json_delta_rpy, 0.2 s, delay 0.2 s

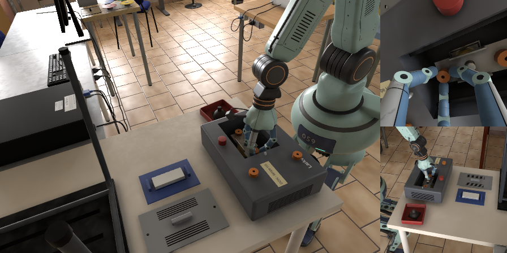R 341 -59 76, 20 6 -98, -94 -28 -21, 24, tips 0 -21 146, 16 10 146, -17 10 147. Base. Camera 825 254 664, -46 -60 -65, -74 67 -9

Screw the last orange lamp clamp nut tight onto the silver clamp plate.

{"arm": {"position": {"x": 0.6, "y": 0.2, "z": 1.3}, "rotation": {"roll": -0.1, "pitch": 0.0, "yaw": 25.1}, "grip": 0.20, "index": {"index_x": 1.6, "index_y": 1.1, "index_z": 0.0}}}
